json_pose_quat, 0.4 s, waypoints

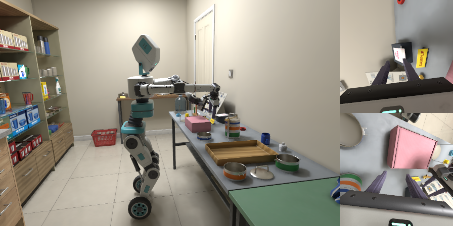R 623 -160 153, 2 42 -91, -13 90 42, 71. L 707 83 142, 84 27 -47, -45 -14 -88, 47. Base. Camera 179 -1843 558, 5 97 -22, 100 -6 -3
{"right": {"position": [0.623, -0.160, 0.153], "rotation": [0.022, -0.062, 0.974, 0.216], "gripper": 0.071}, "left": {"position": [0.707, 0.083, 0.142], "rotation": [0.416, -0.691, 0.507, -0.304], "gripper": 0.047}, "base": [0.000, 0.000, 0.000]}

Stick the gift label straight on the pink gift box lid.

{"left": {"position": [0.741, 0.095, 0.099], "rotation": [0.415, -0.692, 0.507, -0.304], "gripper": 0.050}}
